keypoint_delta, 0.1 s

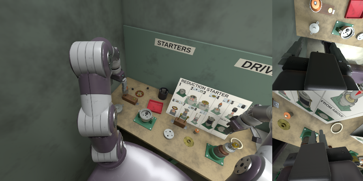R 551 661 248, 0 100 1, 98 0 19, 14. L -117 513 485, 0 100 0, 88 0 -48, 94. Base. Camera 794, 0 75 66, 100 0 0

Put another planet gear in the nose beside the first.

R548526484502501498501500503 L500500500 B500500500
